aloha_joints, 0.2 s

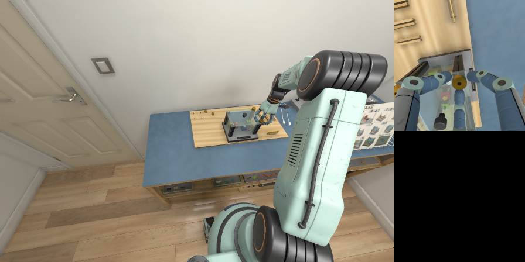R joints 26 41 84 2 52 -167, 517 -256 169, -1 0 -100, -76 65 1, 30, tips 0 -23 146, 20 11 147, -20 12 147. Torso joints 321. Base. Head -7 53. Camera 42 200 764, 60 -8 -80, -13 -99 0
[0.458, 0.722, 1.465, 0.036, 0.901, -2.911, 0.21, 0.000, -0.023, 0.146, 0.020, 0.011, 0.147, -0.020, 0.012, 0.147, 0.321, 0.000, 0.000, 0.000, -0.130, 0.925]

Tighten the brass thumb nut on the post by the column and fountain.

[0.458, 0.722, 1.465, 0.036, 0.900, -2.912, 0.20, 0.000, -0.021, 0.146, 0.018, 0.010, 0.147, -0.018, 0.010, 0.147, 0.321, 0.000, 0.000, 0.000, -0.130, 0.925]
